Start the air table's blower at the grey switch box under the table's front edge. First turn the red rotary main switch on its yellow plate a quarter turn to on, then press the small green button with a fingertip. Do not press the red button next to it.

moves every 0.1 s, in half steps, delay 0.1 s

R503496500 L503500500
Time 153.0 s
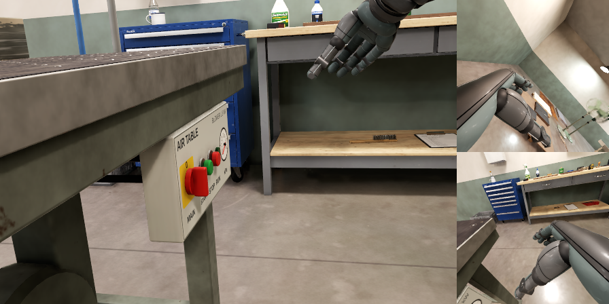C515 R544516457438573530539495592114t518487647i525624648m505625649r485625645l467623622e624428445 L670511135412508453453508588114t518513647i525376648m505376649r485375645l467377622e775540221

R503502500e501508502 L503504500
R503516500e501522502 L502518499e498520501
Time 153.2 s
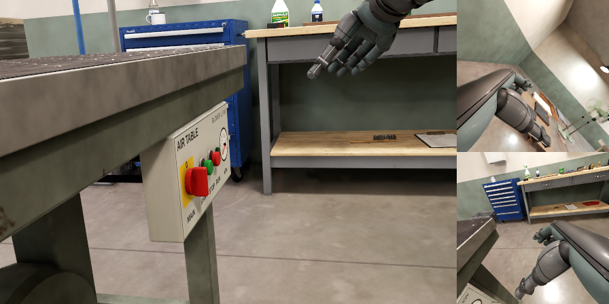C515 R544516457439573530539495592114t518487647i525624648m505625649r485625645l467623622e624428445 L670511135412508453453508588114t518513647i525376648m505376649r485375645l467377622e775540221

R503536500e505546503 L502536499e498536501
R502552499e508568506 L502554499e498548504
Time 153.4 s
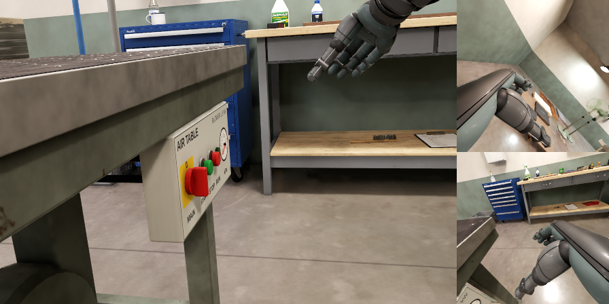C515 R544518457439573530539495592114t518487647i525624648m505625649r485625645l467623622e624429445 L670513135412508453453508588114t518513647i525376648m505376649r485375645l467377622e775541221

R502558499e511580507 L502560499e499554506
R502556499e507572505 L503558500e499554506
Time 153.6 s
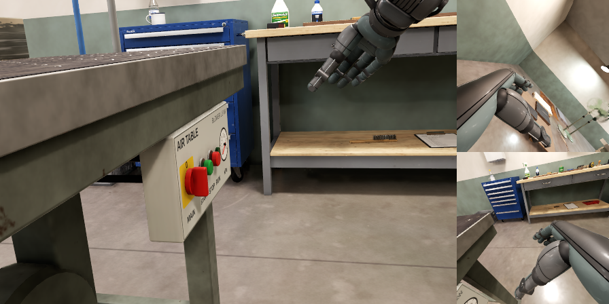C515 R544523457439573530539495592114t518487647i525624648m505625649r485625645l467623622e625434446 L670518135412508453453508588114t518513647i525376648m505376649r485375645l467377622e775545221

R503546500e499548498 L503548500e499552498
R502528499e488516492 L503532500e499544493
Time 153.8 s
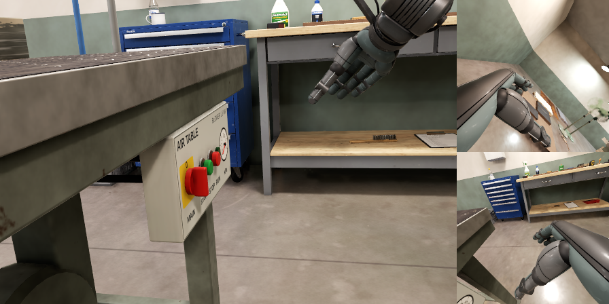C515 R544529457439573530539495592114t518487647i525624648m505625649r485625645l467623622e625443446 L670524135412508453453508588114t518513647i525376648m505376649r485375645l467377622e775552222

hold
hold
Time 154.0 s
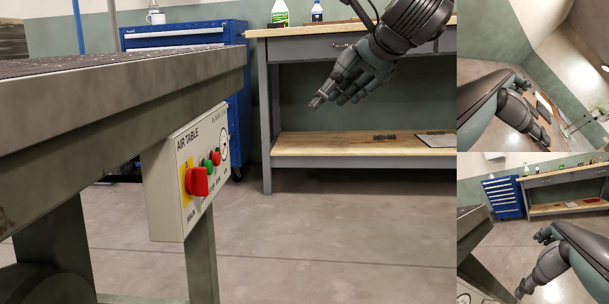C515 R544531457438573530539495592114t518487647i525624648m505625649r485625645l467623622e624443445 L670526135412508453453508588114t518513647i525376648m505376649r485375645l467377622e775555221

hold
hold
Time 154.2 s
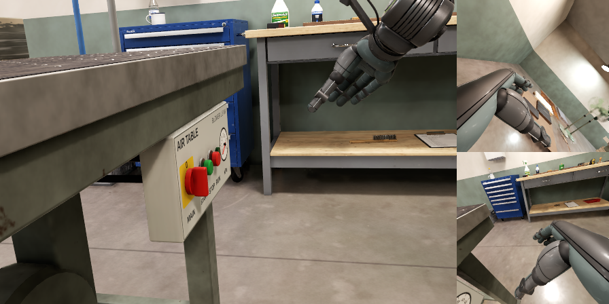C515 R544530457438573530539495592114t518487647i525624648m505625649r485625645l467623622e624443445 L670526135412508453453508588114t518513647i525376648m505376649r485375645l467377622e775555221

hold
hold
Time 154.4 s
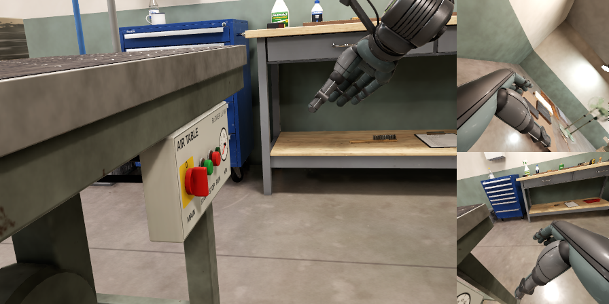C515 R544531457439573530539495592114t518487647i525624648m505625649r485625645l467623622e624443445 L670526135412508453453508588114t518513647i525376648m505376649r485375645l467377622e775555221

R500502482494496502500t500502501i500498501m500498500r500498500l500499501
R499506462488492505500t500505501i500495501m500495500r500495500l500496502
R497512440480488507500t500508501i500492501m500492500r500492500l500494503
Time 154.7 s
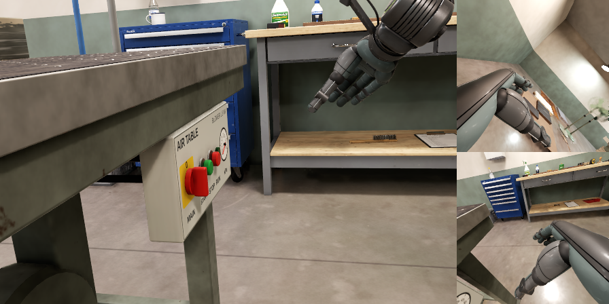C515 R543531455438573528538497592114t518489647i525623649m505624649r485624645l467622623e623442445 L670526135412508453453508588114t518513647i525376648m505376649r485375645l467377622e775555221

R495516426471488509500t500509500i500491500m500490500r500490500l500493503
R491518414465490511500t500510500i500490500m500489500r500489500
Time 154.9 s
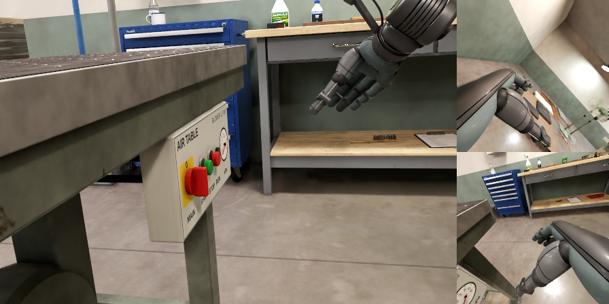C515 R543532451436573523536501593109t518493648i525618650m505620649r485620645l467619624e623441445 L670526135412508453453508588114t518513647i525376648m505376649r485375645l467377622e775555221

R490520410459492513500t500510500i500490500m500489500r500489500l500496502
R488520414456496513500t500511500i500490500m500489500r500490500l500495503
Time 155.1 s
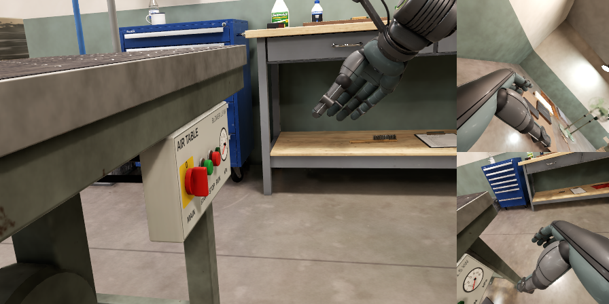C515 R542534441432573512532515594092t518501648i525610650m505611649r485611645l467614626e621438443 L670526135412508453453508588114t518513647i525376648m505376649r485375645l467377622e775555221

R487520419455498514500t500511500i500490500m500489500r500490500l501492503
R488518427455502514500t500511500i500490500m500489500r500489500l501491503
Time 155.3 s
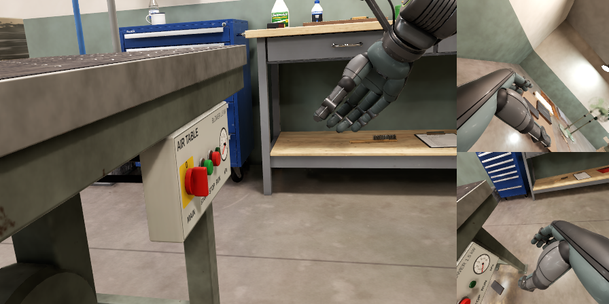C515 R541536435430571504530525592082t518505648i525605650m505606649r485606645l467613627e621437443 L670526135412508453453508588114t518513647i525376648m505376649r485375645l467377622e775555221

R489518431455504514500t500510500i500490500m500490500r500489500l500492501
R489516436455508512500t500503500i500499500m500499500r500495500l499494499
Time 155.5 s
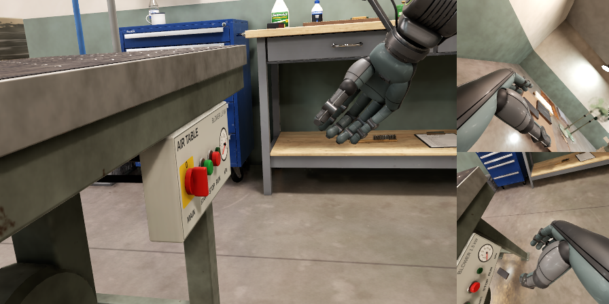C515 R539538427426567493529542586065t518514648i525597650m505597649r485598645l468602631e620436442 L670526135412508453453508588114t518513647i525376648m505376649r485375645l467377622e775555221

R488516442455510512500t500512499i500495499m500497499r500497500l499494498
R488514448455512512500t500499500i500497500m500497500l499506498
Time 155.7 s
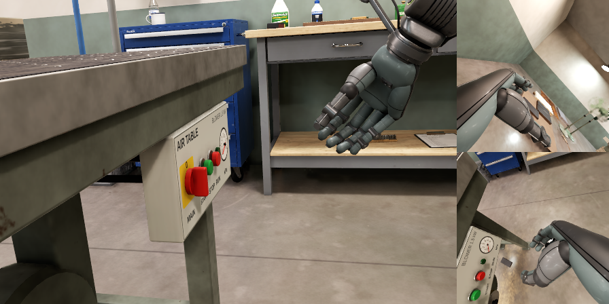C515 R538539422424564487529551581059t518517648i525594650m505594649r485594645l468599632e621437443 L670526135412508453453508588114t518513647i525376648m505376649r485375645l467377622e775555221

R487514451456512513500t500501500l500505499
R489512452458512512500t500506499i500496500m500498500r500499500l500500499
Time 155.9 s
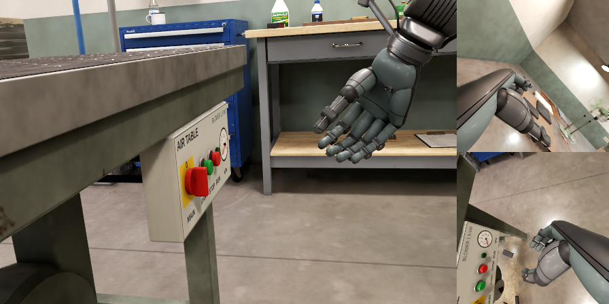C515 R537540417421559482530563572053t518522648i525592649m505593649r485593645l467597630e621439443 L670526135412508453453508588114t518513647i525376648m505376649r485375645l467377622e775555221

R488512455456514510500t500501500i500500499l500495500
R488510458456514510500t500499500i500501500l500495500
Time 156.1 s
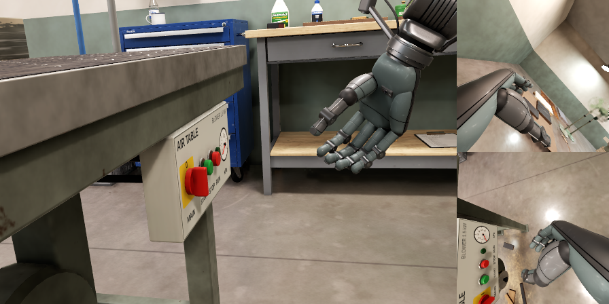C515 R536541413418553478530572562053t518521648i525591649m505591649r485593645l468600630e623442445 L670526135412508453453508588114t518513647i525376648m505376649r485375645l467377622e775555221

R488510461456516510500
R489510462458516509500
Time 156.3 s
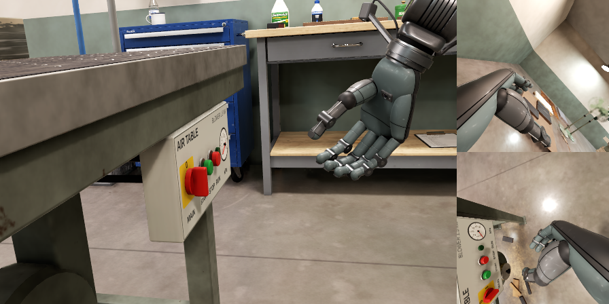C515 R534542409416548475531581550051t518522648i525591649m505591649r485592645l467597630e624445446 L670526135412508453453508588114t518513647i525376648m505376649r485375645l467377622e775555221

R489510465458516509500l500499500
R490510466458516509500
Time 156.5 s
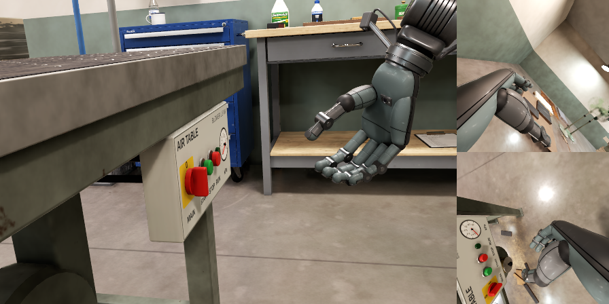C515 R533543406413542474531587538054t518520648i525592649m505591649r485592645l467595630e626449447 L670526135412508453453508588114t518513647i525376648m505376649r485375645l467377622e775555221

R487508466457516507500
R489508468457518507500
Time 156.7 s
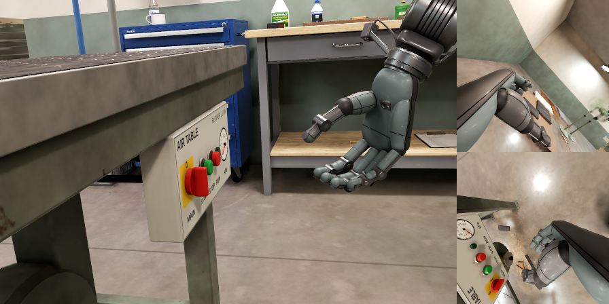C515 R531544403411536473530592525054t518520648i525592649m505591649r485592645l467595630e627453448 L670526135412508453453508588114t518513647i525376648m505376649r485375645l467377622e775555221

R487508469457518507500
R487508472457518507500
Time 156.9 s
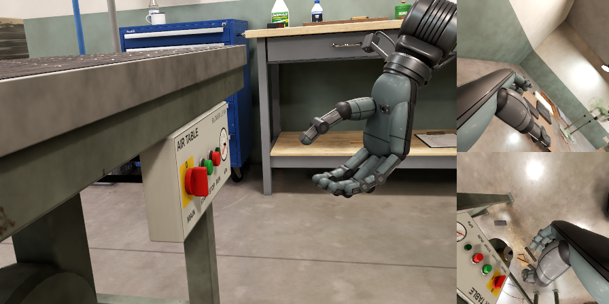C515 R530545400409531474529595511054t518520648i525592649m505591649r485592645l467595630e629457448 L670526135412508453453508588114t518513647i525376648m505376649r485375645l467377622e775555221

R488508473457518507500
R487506475458518506500
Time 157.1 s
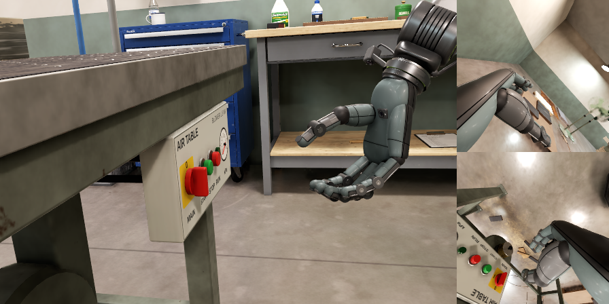C515 R529545397407526475527596497054t518520648i525592649m505591649r485592645l467595630e631462449 L670526135412508453453508588114t518513647i525376648m505376649r485375645l467377622e775555221

R487506475458518506500
R485504476458516506500
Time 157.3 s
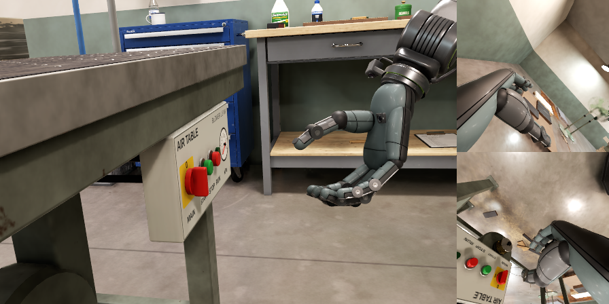C515 R527546395405521478525595483054t518520648i525592649m505591649r485592645l467595630e632467449 L670526135412508453453508588114t518513647i525376648m505376649r485375645l467377622e775555221

R485504476457516507500
R485504479457518507500
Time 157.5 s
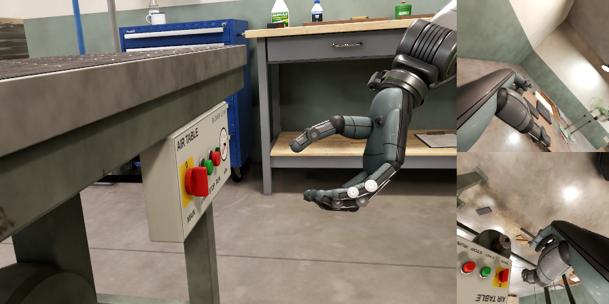C515 R526546393403517480522593470054t518520648i525592649m505591649r485592645l467595630e634472449 L670526135412508453453508588114t518513647i525376648m505376649r485375645l467377622e775555221

R485506479457518505500
R483504480457518505500
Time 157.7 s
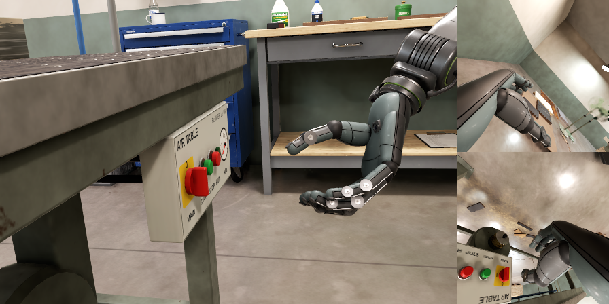C515 R524547391402512484518588457054t518520648i525592649m505591649r485592645l467595630e635477448 L670526135412508453453508588114t518513647i525376648m505376649r485375645l467377622e775555221

R485504482457518505500
R485502482458516506500
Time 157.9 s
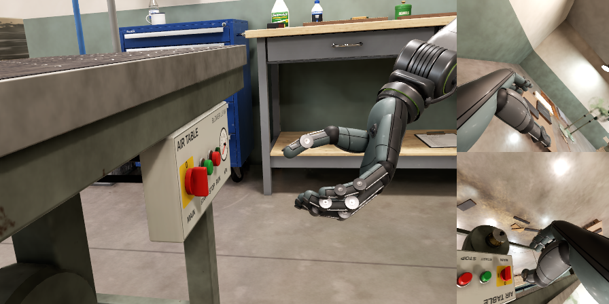C515 R522548390401510488515582444054t518520648i525592649m505591649r485592645l467595630e636483447 L670526135412508453453508588114t518513647i525376648m505376649r485375645l467377622e775555221

R484502484458516506500
R483502486455516506500
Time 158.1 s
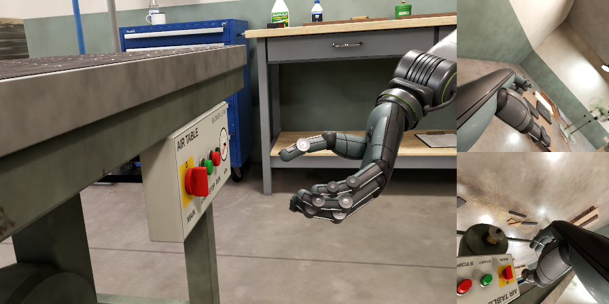C515 R521548389401507492510574434054t518520648i525592649m505591649r485592645l467595630e637488446 L670526135412508453453508588114t518513647i525376648m505376649r485375645l467377622e775555221

R481502487458516506500
R487500490467512504500
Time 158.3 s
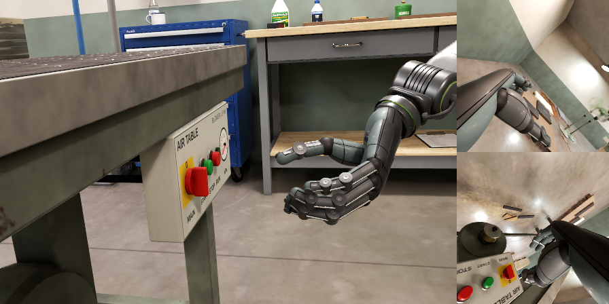C515 R519548387400504497505562422054t518520648i525592649m505591649r485592645l467595630e639495443 L670526135412508453453508588114t518513647i525376648m505376649r485375645l467377622e775555221

R491498492477508504500
R496498495484506503500
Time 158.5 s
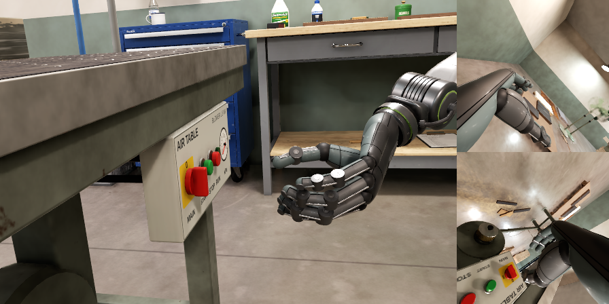C515 R517549387400503500502556417054t518520648i525592649m505591649r485592645l467595630e639497442 L670526135412508453453508588114t518513647i525376648m505376649r485375645l467377622e775555221

R496498495488504502500
R496498498488504502500
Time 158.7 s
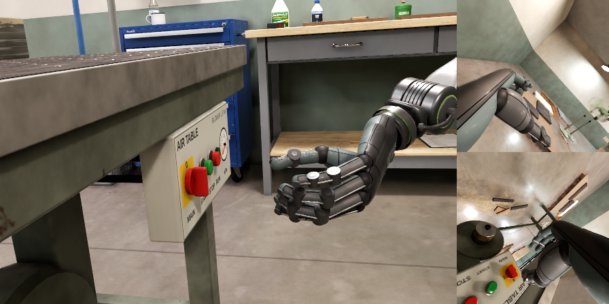C515 R517549386400503502500551414054t518520648i525592649m505591649r485592645l467595630e639499442 L670526135412508453453508588114t518513647i525376648m505376649r485375645l467377622e775555221

R496498498488504502500
R496498498488506502500
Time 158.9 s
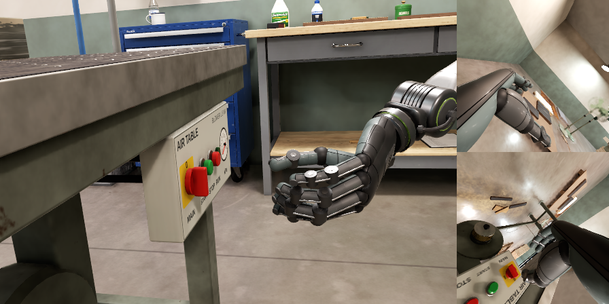C515 R516549386400502504498547412054t518520648i525592649m505591649r485592645l467595630e640501441 L670526135412508453453508588114t518513647i525376648m505376649r485375645l467377622e775555221

R492496494481508503500
R486498493471512506500
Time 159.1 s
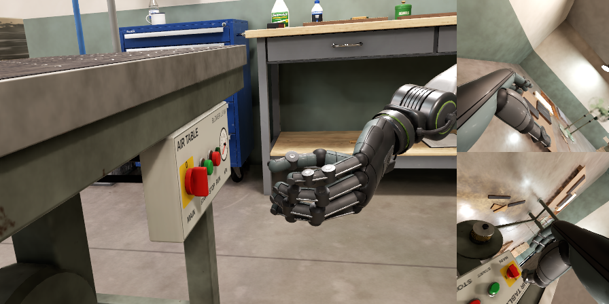C515 R516549386400502505497545411054t518520648i525592649m505591649r485592645l467595630e640501440 L670526135412508453453508588114t518513647i525376648m505376649r485375645l467377622e775555221

R481500493461514506500
R478500495457516507500
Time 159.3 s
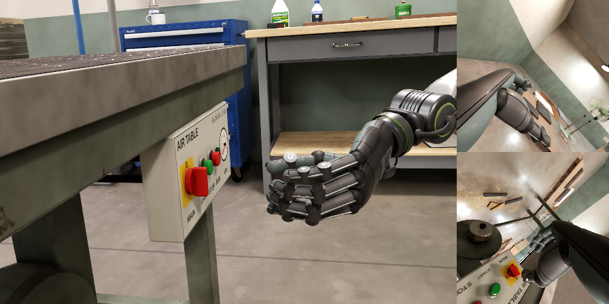C515 R514549386400501509492535407054t518520648i525592649m505591649r485592645l467595630e640506438 L670526135412508453453508588114t518513647i525376648m505376649r485375645l467377622e775555221

R478498495460514508500
R480498498462514508500
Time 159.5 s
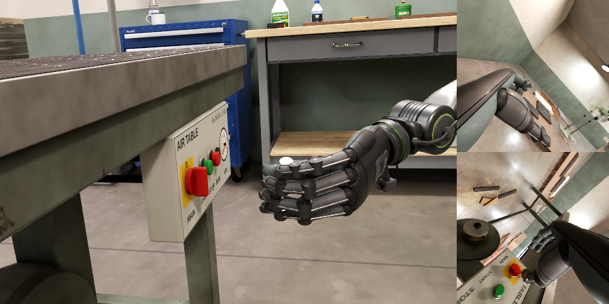C515 R512549385401501513487522403054t518520648i525592649m505591649r485592645l467595630e640511435 L670526135412508453453508588114t518513647i525376648m505376649r485375645l467377622e775555221

R482498500468512506500
R487498500475510505500
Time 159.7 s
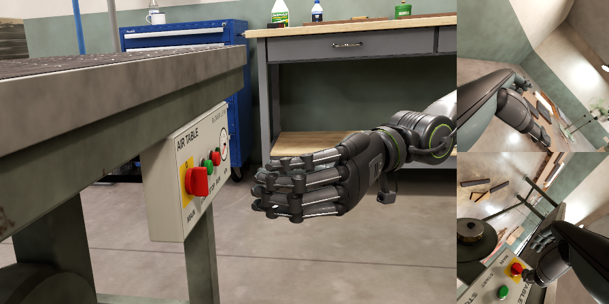C515 R510549385401500516484514402054t518520648i525592649m505591649r485592645l467595630e640512434 L670526135412508453453508588114t518513647i525376648m505376649r485375645l467377622e775555221

R490496501483506504500
R496498501490504503500
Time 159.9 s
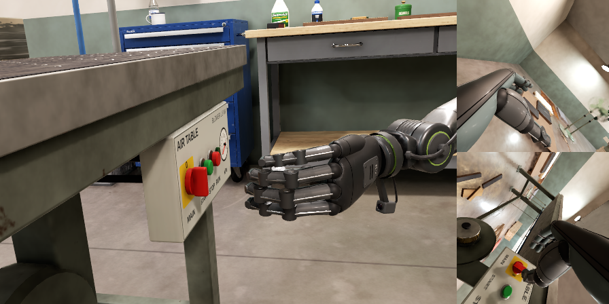C515 R509549386402501519481505402054t518520648i525592649m505591649r485592645l467595630e639515432 L670526135412508453453508588114t518513647i525376648m505376649r485375645l467377622e775555221

R498498501494502502500
hold
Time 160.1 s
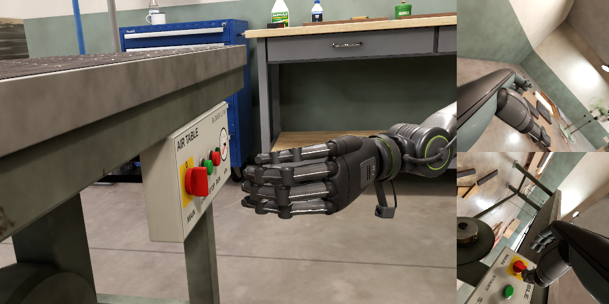C515 R508549386402500521479501402054t518520648i525592649m505591649r485592645l467595630e639517430 L670526135412508453453508588114t518513647i525376648m505376649r485375645l467377622e775555221

R502496499
hold
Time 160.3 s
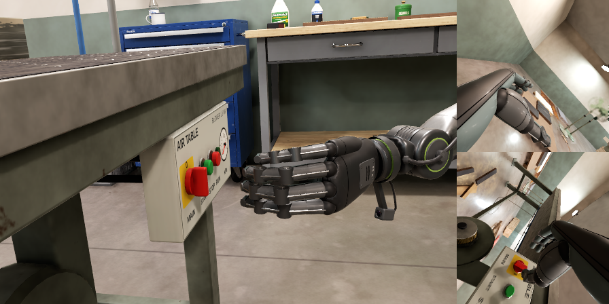C515 R508549386402500521479500402054t518520648i525592649m505591649r485592645l467595630e639517430 L670526135412508453453508588114t518513647i525376648m505376649r485375645l467377622e775555221

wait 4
R503494500
hold
hold
